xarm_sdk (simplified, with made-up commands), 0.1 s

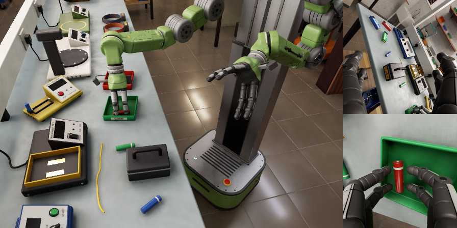R 593 -182 23, 20 30 -93, -52 -77 -36, 26, tips 18 -22 146, 18 20 145, -18 20 145, -18 -22 146. L 464 201 234, 95 13 -27, 30 -57 76, 126, tips 18 74 147, 18 -74 147, -18 -74 147, -18 74 147. Camera 972 482 664, -52 -53 -67, -72 70 1
right.set_servo_cartesian([593.2, -182.2, 23.1, -158.9, 0.0, -33.9])
right.set_gripper_position(178)
right.move_thumb(18.4, -22.3, 145.9)
right.move_index(18.4, 20.1, 144.9)
right.move_middle(-18.4, 19.8, 144.9)
right.move_ring(-18.4, -22.3, 145.7)
left.set_servo_cartesian([463.9, 201.2, 234.3, 109.7, -35.8, 85.9])
left.set_gripper_position(850)
left.move_thumb(18.4, 74.0, 146.6)
left.move_index(18.4, -74.1, 146.5)
left.move_middle(-18.4, -74.1, 146.5)
left.move_ring(-18.4, 74.1, 146.5)

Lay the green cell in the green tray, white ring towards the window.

right.set_servo_cartesian([593.0, -182.6, 21.8, -158.9, 0.0, -33.9])
right.set_gripper_position(207)
right.move_thumb(18.4, -22.5, 145.9)
right.move_index(18.4, 24.5, 146.8)
right.move_middle(-18.4, 25.8, 147.0)
right.move_ring(-18.4, -23.4, 145.8)
left.set_servo_cartesian([464.3, 201.2, 234.3, 109.8, -35.8, 85.9])
